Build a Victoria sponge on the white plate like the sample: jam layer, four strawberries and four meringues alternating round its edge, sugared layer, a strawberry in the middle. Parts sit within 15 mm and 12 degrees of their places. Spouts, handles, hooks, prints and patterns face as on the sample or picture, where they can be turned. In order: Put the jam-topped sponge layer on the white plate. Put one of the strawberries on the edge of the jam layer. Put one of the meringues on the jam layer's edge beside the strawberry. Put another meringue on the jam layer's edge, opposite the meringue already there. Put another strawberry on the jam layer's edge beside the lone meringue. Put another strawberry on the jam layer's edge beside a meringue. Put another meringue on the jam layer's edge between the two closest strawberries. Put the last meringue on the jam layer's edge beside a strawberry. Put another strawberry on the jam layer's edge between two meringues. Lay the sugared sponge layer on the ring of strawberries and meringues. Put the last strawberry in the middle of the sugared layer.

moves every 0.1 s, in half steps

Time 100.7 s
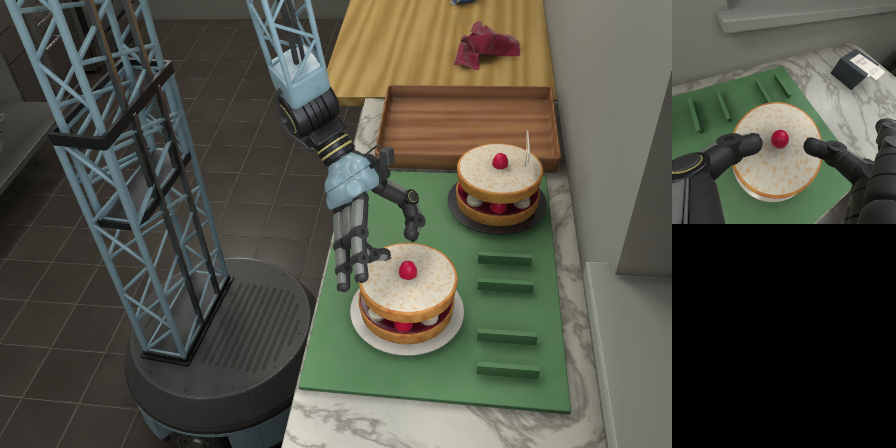C542 R503696450549569446434489426054t500460664i530620661m500536664r470616665e455538464

R450458553t500493510m500508510
R452468551t500494506i500503497r500509492
R459478544t500499501r500509492
R470484533
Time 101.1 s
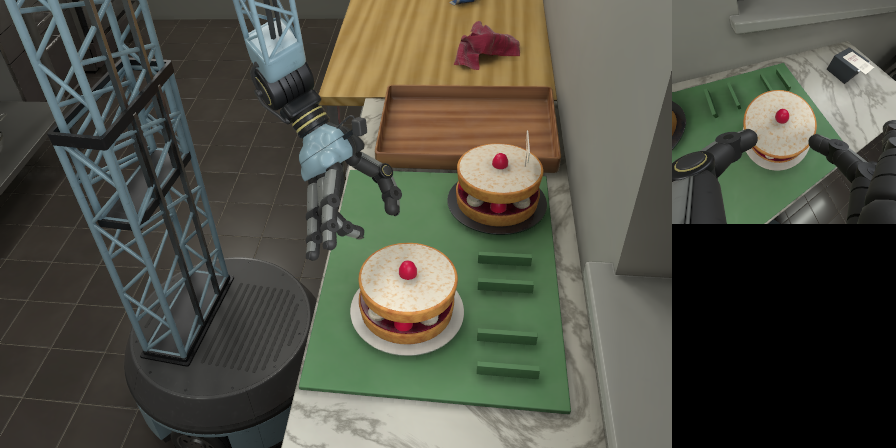C542 R493690460549569447434489426067t500453672i530624657m500543672r470622660e452532464

R484488518r500505496
R495492506t500503497
Rr500501499
R500500500t500501498
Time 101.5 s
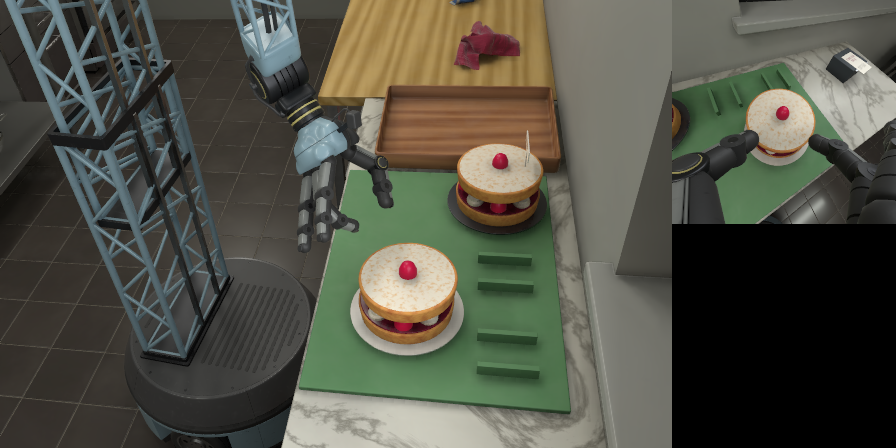C542 R492688462549569446434489426064t500456670i530624657m500543672r470625657e452531465

hold
hold
hold
hold
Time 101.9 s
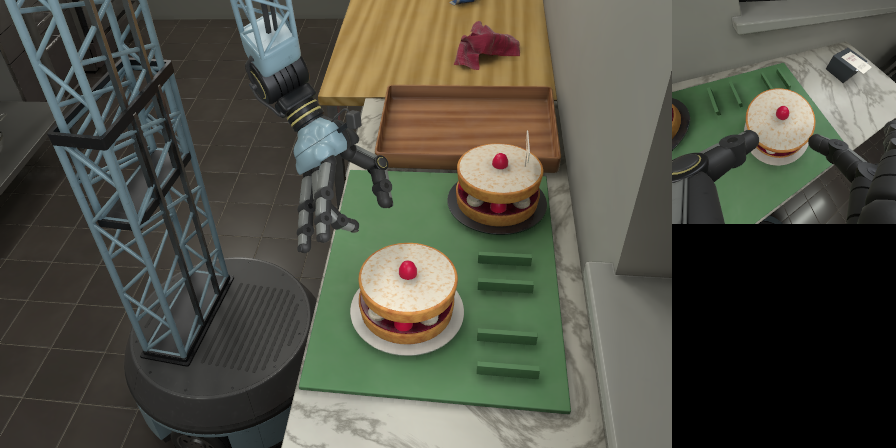C542 R492688462549569446434489426064t500455669i530624657m500543672r470625657e452531465

hold
hold
hold
hold
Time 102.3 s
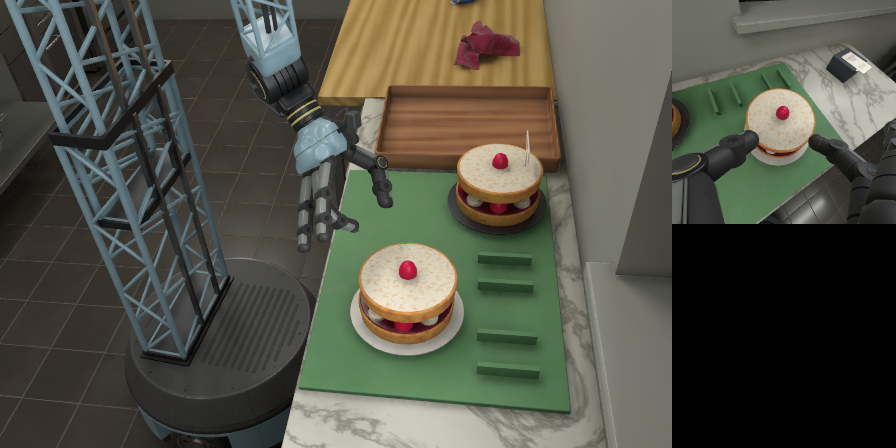C542 R492688462549569446434489426064t500455669i530624657m500543672r470625657e452531465

done
